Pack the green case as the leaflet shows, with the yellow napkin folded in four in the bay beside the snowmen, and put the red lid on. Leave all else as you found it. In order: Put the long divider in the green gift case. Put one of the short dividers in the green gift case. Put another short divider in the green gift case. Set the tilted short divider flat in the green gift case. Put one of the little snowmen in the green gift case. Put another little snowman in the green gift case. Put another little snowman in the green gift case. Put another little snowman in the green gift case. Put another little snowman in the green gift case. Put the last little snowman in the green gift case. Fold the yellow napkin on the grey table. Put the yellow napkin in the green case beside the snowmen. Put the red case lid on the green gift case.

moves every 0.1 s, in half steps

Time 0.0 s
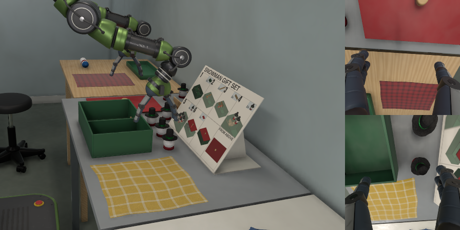C521 R495627564500600500594500533126t500425646i512574647m488574647e429542562 L452627703500600500406500467126t500575645i512426647m488426647e392540682

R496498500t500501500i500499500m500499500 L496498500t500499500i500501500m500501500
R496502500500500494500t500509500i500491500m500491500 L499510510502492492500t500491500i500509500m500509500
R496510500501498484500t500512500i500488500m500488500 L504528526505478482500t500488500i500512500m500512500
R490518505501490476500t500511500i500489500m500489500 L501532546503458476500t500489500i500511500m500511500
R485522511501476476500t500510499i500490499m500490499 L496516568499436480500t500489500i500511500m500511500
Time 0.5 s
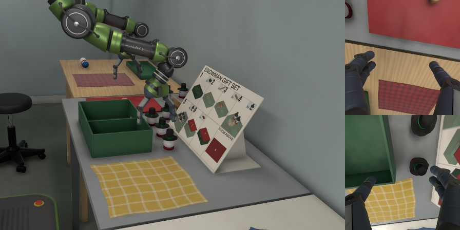C521 R494629564508600500593493536107t500437646i512561647m488561647e425546561 L453631707508600502411508455108t500563646i512438647m488438647e389542683

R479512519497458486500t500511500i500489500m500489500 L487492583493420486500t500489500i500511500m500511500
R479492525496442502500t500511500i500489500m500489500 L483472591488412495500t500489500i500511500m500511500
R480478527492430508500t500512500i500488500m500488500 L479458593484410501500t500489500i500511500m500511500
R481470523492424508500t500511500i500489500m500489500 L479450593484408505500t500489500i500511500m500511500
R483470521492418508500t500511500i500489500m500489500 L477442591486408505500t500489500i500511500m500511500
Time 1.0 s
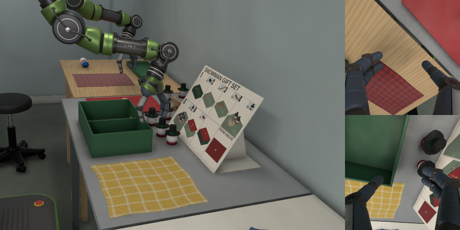C521 R491627569508600501571494570074t500454646i512545647m488545647e416552564 L450625725509600500452504412075t500547646i512454647m488454647e385541695

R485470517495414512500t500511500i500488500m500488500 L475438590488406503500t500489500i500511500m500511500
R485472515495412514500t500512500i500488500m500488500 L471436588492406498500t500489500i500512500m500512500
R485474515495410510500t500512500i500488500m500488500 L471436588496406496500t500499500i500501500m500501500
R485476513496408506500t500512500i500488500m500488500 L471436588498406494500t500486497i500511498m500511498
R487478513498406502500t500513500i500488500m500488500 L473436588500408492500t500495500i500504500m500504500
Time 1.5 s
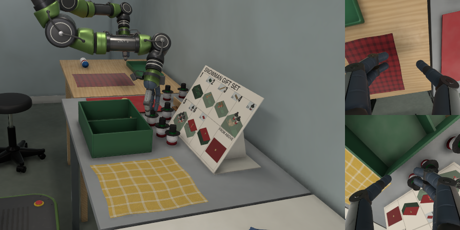C521 R488622572500600500518500598040t500471646i512528647m488528647e409556567 L446613743510599501514500401050t500533645i512467646m488467646e375544701

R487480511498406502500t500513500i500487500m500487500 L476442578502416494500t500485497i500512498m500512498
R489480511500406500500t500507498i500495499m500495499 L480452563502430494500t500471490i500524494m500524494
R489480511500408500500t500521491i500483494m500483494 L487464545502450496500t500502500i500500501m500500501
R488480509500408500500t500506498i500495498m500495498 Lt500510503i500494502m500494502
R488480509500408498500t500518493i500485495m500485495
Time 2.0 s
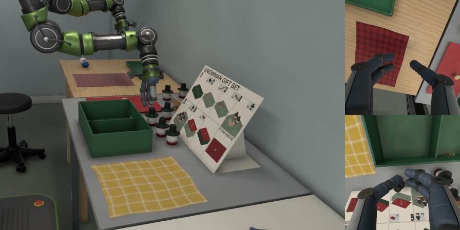C521 R486619574499600500456500590006t500490641i512513644m488513644e397561565 L443606754512599506551499414036t500527645i512473646m488473646e368548702

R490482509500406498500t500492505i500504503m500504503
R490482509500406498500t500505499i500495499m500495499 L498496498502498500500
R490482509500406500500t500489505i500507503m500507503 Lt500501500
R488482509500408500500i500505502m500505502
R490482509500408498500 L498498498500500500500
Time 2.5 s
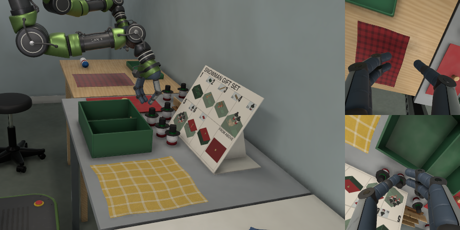C521 R485615577499600500411499546013t500485645i512515646m488515646e387565562 L443605754512599507552500415044t500532646i512470647m488470647e368548701

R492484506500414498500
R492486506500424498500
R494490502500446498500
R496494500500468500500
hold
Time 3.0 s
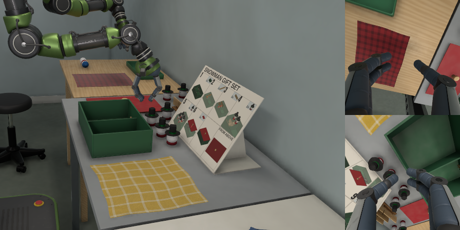C521 R484613578500600499400500507016t500483645i512516647m488516647e382566559 L443605754512599507552500415044t500532646i512470647m488470647e368548702

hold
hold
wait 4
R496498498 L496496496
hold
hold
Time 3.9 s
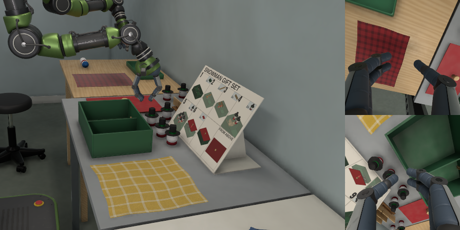C521 R484613578500600500400500506016t500483645i512516647m488516647e382566559 L442605754512599507552500415044t500532646i512470647m488470647e368548701

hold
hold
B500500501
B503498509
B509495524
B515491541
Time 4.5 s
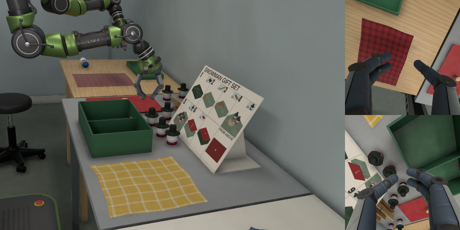C521 R486613584500600500400500501016t500483645i512516647m488516647e385566561 L437605758512599508556500417044t500532646i512470647m488470647e366548702

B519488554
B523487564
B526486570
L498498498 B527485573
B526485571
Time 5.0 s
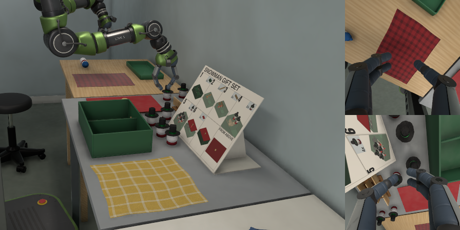C521 R501613621500600500403500477016t500483645i512516647m488516647e407566573 L412605778509599510574500433045t500532646i512470647m488470647e356548706

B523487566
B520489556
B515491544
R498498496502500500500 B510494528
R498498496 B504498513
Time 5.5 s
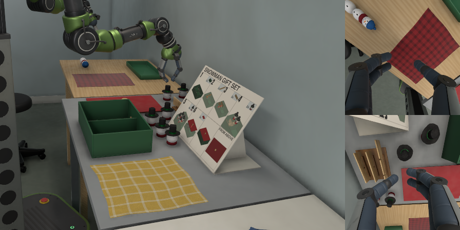C521 R505613647500600500408500462016t500483645i512516647m488516647e421566586 L391605788508599511584500446045t500532646i512470647m488470647e347549708

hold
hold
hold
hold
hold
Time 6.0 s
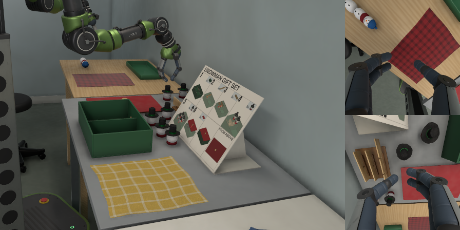C521 R504613647500600500408500462016t500483645i512516647m488516647e421566586 L391605788508599512584500446045t500532646i512470647m488470647e346548708

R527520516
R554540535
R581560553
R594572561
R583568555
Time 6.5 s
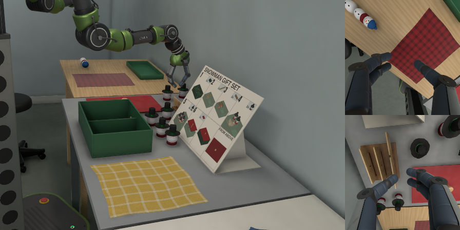C521 R517622655499600500408499462016t500483645i512516647m488516647e431563594 L391605788508599512584500446045t500532646i512470647m488470647e346548708

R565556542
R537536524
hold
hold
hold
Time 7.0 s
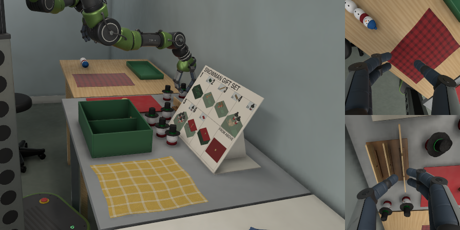C521 R523629660500600500408500462016t500483645i512516647m488516647e439559600 L391605788508599512584500446045t500532646i512470647m488470647e346549708

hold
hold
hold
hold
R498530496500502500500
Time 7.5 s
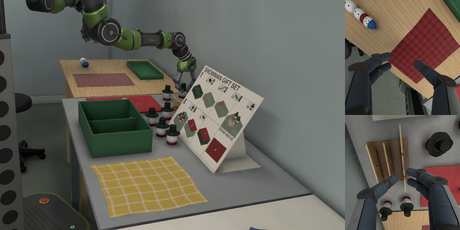C521 R523629660500600500408500462016t500483645i512516647m488516647e439559600 L391605788508599511584500446045t500532646i512470647m488470647e346549708

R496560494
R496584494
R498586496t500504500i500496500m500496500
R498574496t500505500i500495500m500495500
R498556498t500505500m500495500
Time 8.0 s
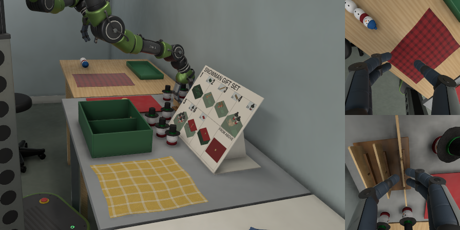C521 R523644659500600500407500462010t500486645i512513647m488513647e443557603 L391605788508599511584500446045t500532646i512470647m488470647e346549708

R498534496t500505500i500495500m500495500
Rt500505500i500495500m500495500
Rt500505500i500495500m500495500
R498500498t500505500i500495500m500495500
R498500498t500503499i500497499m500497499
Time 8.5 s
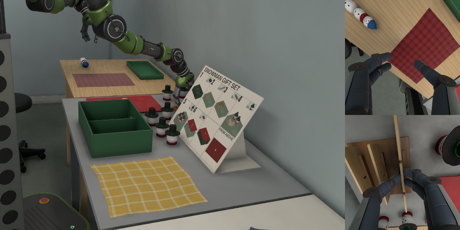C521 R523647659500600500407500462001t500491646i512509647m488509647e444556604 L391605788508599511584500446045t500532646i512470647m488470647e346549708

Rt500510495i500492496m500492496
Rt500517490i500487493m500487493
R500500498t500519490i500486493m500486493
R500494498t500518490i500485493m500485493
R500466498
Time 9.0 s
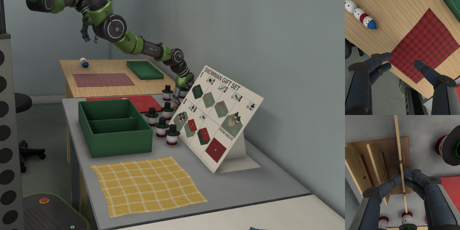C521 R523647659500600500407500462000t500493645i512508646m488508646e444556604 L391605788508599512584500446045t500532646i512470647m488470647e346549708

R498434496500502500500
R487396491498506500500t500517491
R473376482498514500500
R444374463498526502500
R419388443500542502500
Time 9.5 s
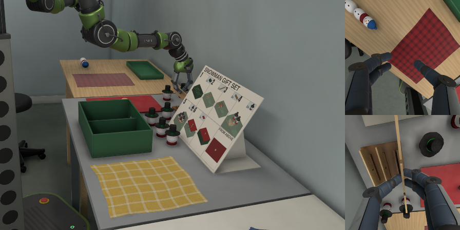C521 R518627656500600499404500470000t500493645i512508646m488508646e436560598 L391605788508599511584500446045t500532646i512470647m488470647e346549708

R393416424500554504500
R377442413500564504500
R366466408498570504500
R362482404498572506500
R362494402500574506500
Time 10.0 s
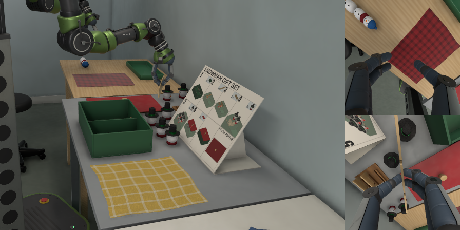C521 R494617640497600501401497513000t500493645i512508646m488508646e417567584 L391605788508599511584500446045t500532646i512470647m488470647e346548708

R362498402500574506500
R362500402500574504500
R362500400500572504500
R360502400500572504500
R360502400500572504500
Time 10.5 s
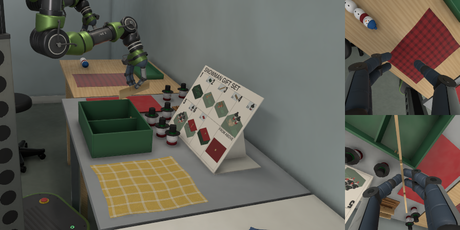C521 R467617622496600504419494558000t500493645i512508646m488508646e400566566 L391605788508599511584500446045t500532646i512470647m488470647e346548708

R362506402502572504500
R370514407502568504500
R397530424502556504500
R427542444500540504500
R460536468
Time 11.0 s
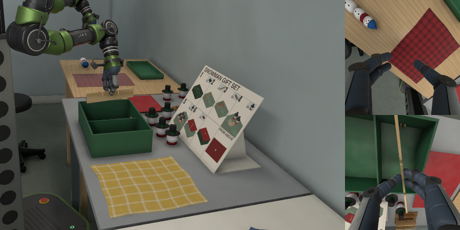C521 R446621607496600507447492584000t500493645i512508646m488508646e388561549 L391605788508599512584500446045t500532646i512470647m488470647e346548708

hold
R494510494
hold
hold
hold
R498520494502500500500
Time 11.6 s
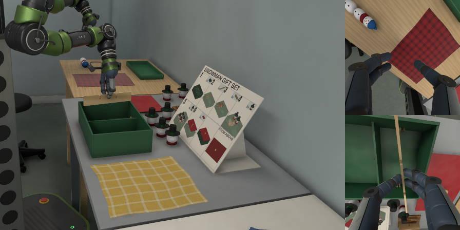C521 R444623606496600507449492586000t500493645i512508646m488508646e387560547 L391605788508599512584500446045t500532646i512470647m488470647e346548708

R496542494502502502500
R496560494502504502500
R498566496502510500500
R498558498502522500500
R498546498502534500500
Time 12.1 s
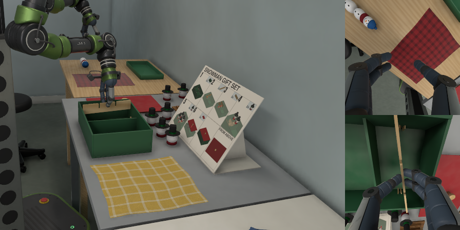C521 R444633606495600508453491588000t500493645i512508646m488508646e388561548 L391605788508599511584500446045t500532646i512470647m488470647e346548708

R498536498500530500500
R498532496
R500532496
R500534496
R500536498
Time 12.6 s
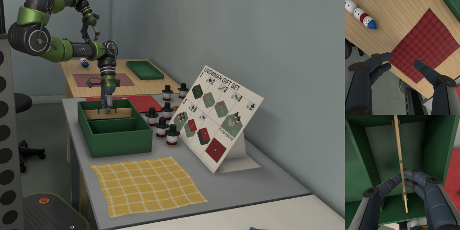C521 R444640605496600509465491593000t500493645i512508646m488508646e389562550 L391605788508599511584500446045t500532646i512470647m488470647e346548708

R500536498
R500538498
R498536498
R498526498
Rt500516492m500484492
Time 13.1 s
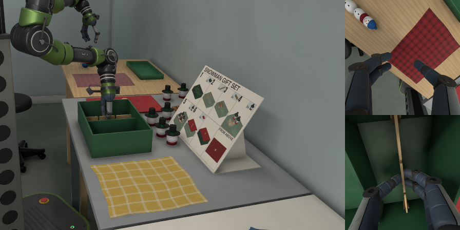C521 R443648606496600509465491593000t500493645i512508646m488508646e390562552 L391605788508599511584500446045t500532646i512470647m488470647e346548708

hold
hold
hold
Rt500508497i500492497m500492497
R500502498t500499500i500499500m500499500
Rt500499500i500501500m500501500
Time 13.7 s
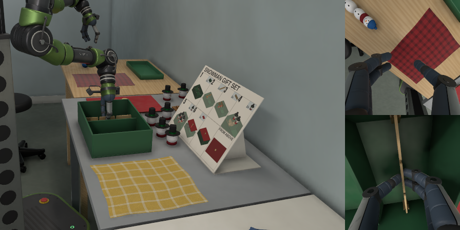C521 R443648606496600509465491593000t500491645i512508647m488508647e390562552 L391605788508599511584500446045t500532646i512470647m488470647e346548708

Rt500498500i500503500m500503500
R500500498t500497500i500504500m500504500
R500492498t500495500i500506500m500506500
R502460498t500494500m500504500
R506424502500498500500t500496500i500503500
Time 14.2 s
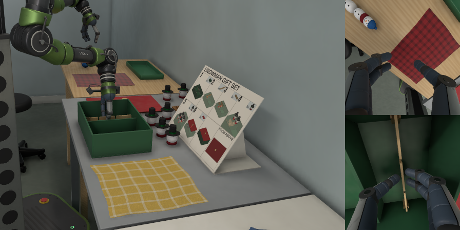C521 R444645606496600509465491593012t500485645i512514647m488514647e390562552 L391605788508599511584500446045t500532646i512470647m488470647e346548708

R527392518500486500500
R550380537500472500500t500498500i500502500m500502500
R584392561498456498500
R607416580498444498500
R626440593496434496500
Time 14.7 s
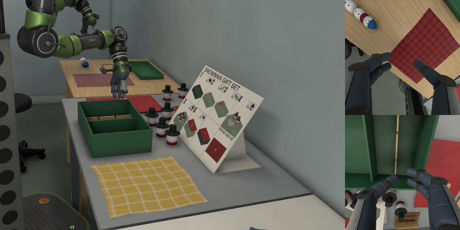C521 R457625616495600507444491582016t500483645i512516647m488516647e393564558 L391605788508599511584500446045t500532646i512470647m488470647e346548708

R634456598496430496500
R636464600496428496500
R636466600498428496500
R636466600500426494500
R636468600500426494500
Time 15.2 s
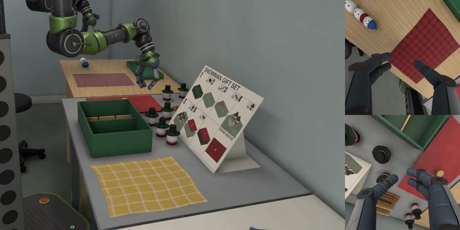C521 R483619636494600502411494546016t500483645i512517647m488516647e410567578 L391605788508599512584500446045t500532646i512470647m488470647e346548708

R636468600500426494500
R636468600500428494500
R638468600502428494500
R636468600502428494500
R636468600502428494500
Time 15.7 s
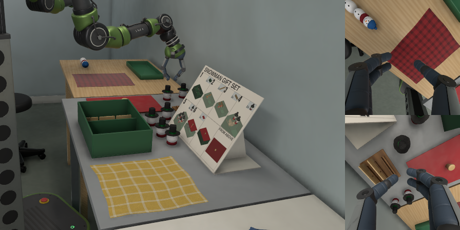C521 R511613656497600499400497499016t500483645i512517647m488516647e429563595 L391605788508599512584500446045t500532646i512470647m488470647e346548708

R630470597504430494500
R613472586504438494500
R590478567504450496500
R557484543502468496500
R529492520
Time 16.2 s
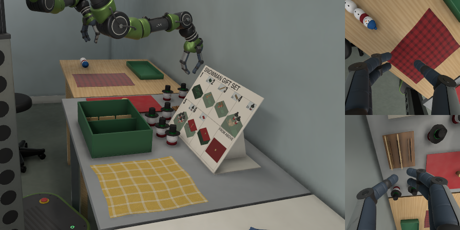C521 R530608670500600499407499464016t500483645i512517647m488516647e446553608 L391605788508599511584500446045t500532646i512470647m488470647e346549708

hold
R502498500502498500500
hold
hold
R498500498
hold
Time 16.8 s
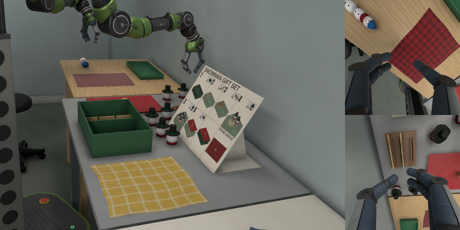C521 R531608671500600500407500462016t500483645i512517647m488516647e448552609 L391605788508599511584500446045t500532646i512470647m488470647e346549708

hold
hold
R496498498
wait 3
R498500498
R500508498e502506502 L498508498e502506504
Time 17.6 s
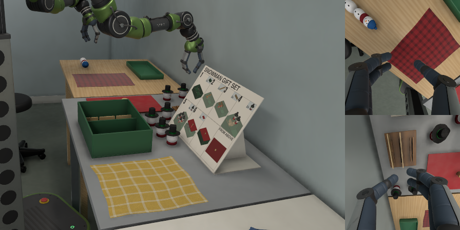C521 R530608671500600500407500462016t500483645i512517647m488516647e447553608 L391605788508599511584500446045t500532646i512470647m488470647e346549708

R500524498e504522502 L498522498e502522504
R500544498e504540504 L498542496e502540504
R500560498e504550502 L500558498e502550504
R500568498e502554502 L500568498e502554504
R500566498e502556502 L500566498e502554504
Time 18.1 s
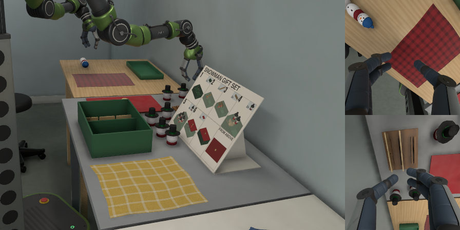C521 R531618671500600500408500462016t500483645i512517647m488516647e447560609 L391615788508599511584500446045t500532646i512470647m488470647e346556708

R498560498e502556502 L500560498e502556504
R498556496e502556502 L500556496e502556502
R498548496e502556502 L500548496e502556502
R500534498e502548502 L500534496e502548502
L500516498
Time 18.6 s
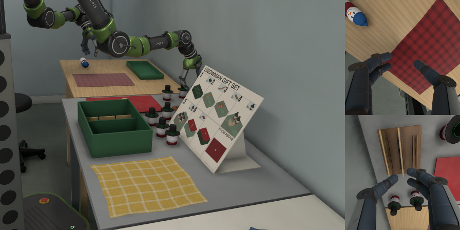C521 R530628671500600500407500462016t500483645i512517647m488516647e447571608 L391625788508599512584500446045t500532646i512470647m488470647e346567708

hold
R498500498
hold
hold
hold
R500504498
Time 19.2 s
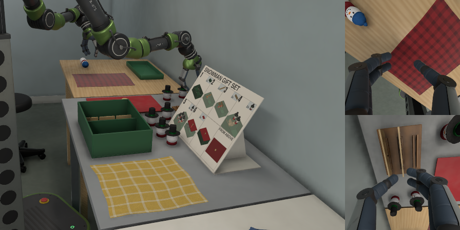C521 R530629671500600500407500462016t500483645i512517647m488516647e447573608 L391625788508599512584500446045t500532646i512470647m488470647e346569708

R500530498
R500558496
R500580496
R500584496t500503500i500495500m500495500
R500574496t500504500
